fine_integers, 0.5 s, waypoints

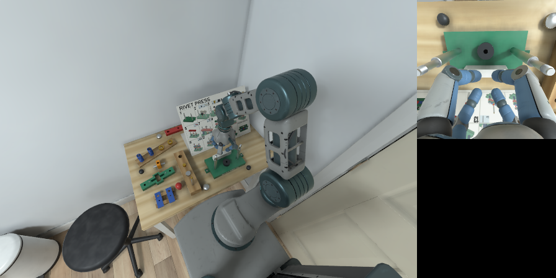R 394 -161 107, 1 -2 -100, 73 68 0, 34, tips 0 -26 157, 27 0 157, 0 26 157, -26 0 157. Base. Head -28 52. Camera 6 128 793, 54 -29 -79, -47 -88 0
39393,-16115,10733,12430,28679,-154,3353,0,-2625,15724,2670,0,15727,0,2628,15735,-2607,0,15747,0,0,0,-4879,9063

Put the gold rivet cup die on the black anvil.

40598,-7793,16688,12476,28777,-151,2613,0,-2209,15613,2068,0,15561,0,2057,15569,-1929,0,15605,33,0,-6,-4858,9066
